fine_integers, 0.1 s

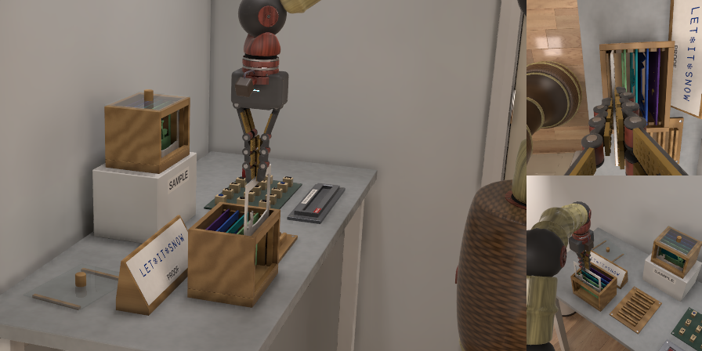R 533 352 234, 0 0 -100, 100 7 0, 2. Base. Camera 12 1742 663, 33 -90 -28, -94 -35 3
53276,35199,23370,21427,22928,19,190,0,0,0

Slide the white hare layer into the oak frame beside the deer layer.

53237,35273,20693,21424,22925,43,0,1,-1,0
